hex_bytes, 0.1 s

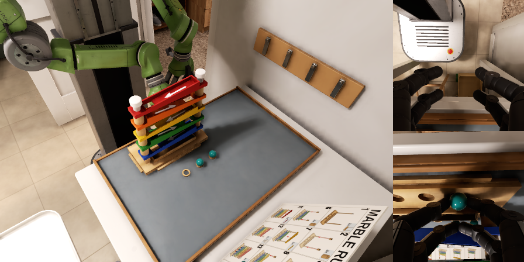R -38 636 559, 40 77 -50, 78 0 62, 21, tips 18 -18 147, 18 19 146, -18 7 142, -18 -7 143. L -31 635 762, -5 100 7, 79 0 61, 44, tips 19 30 146, 18 -30 147, -18 -30 146, -18 30 147. Base. Camera 1446, 4 76 65, 100 -6 0

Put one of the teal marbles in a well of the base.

800800800800800800D358007F48028008008008008008008007F2808800800800800800800A7E800800800800800800800800800800800800800800800
